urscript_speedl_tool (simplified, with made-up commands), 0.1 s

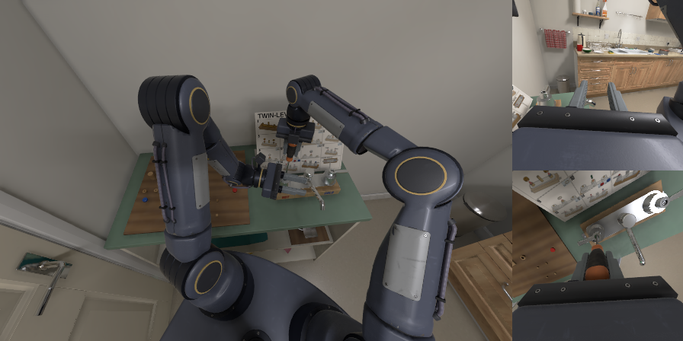R 124 466 453, 1 100 0, 96 -1 -27, 29. L 146 484 318, 98 5 -21, -21 0 -98, 36. Base. Head 25 52. Camera 1584, 0 79 62, 100 0 0

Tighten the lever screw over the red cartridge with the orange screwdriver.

right: speedl(in_tool([-0.005, -0.003, 0.001, -0.03, 0.01, 2.03]), a=5)
right: rq_move(254)
left: speedl(in_tool([0.000, 0.000, 0.000, 0.00, 0.00, 0.00]), a=5)
left: rq_move(172)
set_base([0.000, 0.000, 0.00])
set_head([0.00, 0.00])
